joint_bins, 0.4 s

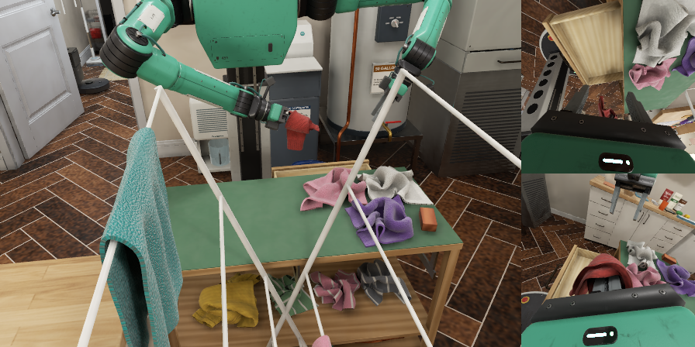R joints 87 11 -132 123 -37 -32 85, 330 150 973, 4 92 -40, 88 16 46, 3. L joints 60 96 -84 127 -72 55 89, 357 371 997, 1 -50 -86, 93 -31 18, 71. Torso joints 740. Base. Camera 1498 -81 1531, -85 7 -53, 10 99 -4

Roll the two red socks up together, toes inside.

123 85 125 99 169 126 132 0 114 143 117 129 104 116 166 172 129 128 128 128
